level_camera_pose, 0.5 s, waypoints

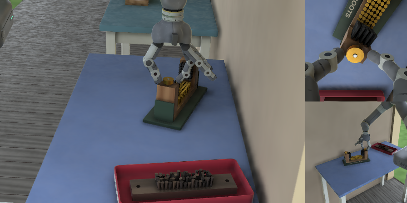R 71 579 1288, 0 100 0, 99 0 11, 41, tips 0 -33 176, 30 125 157, 0 31 178, -30 123 158. Camera 729, 2 46 89, 100 -4 0
R518645572500600500599500511041t500500500i500500500m500500500r500500500

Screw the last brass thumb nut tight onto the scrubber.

R518645572500600500540500592040r500502499
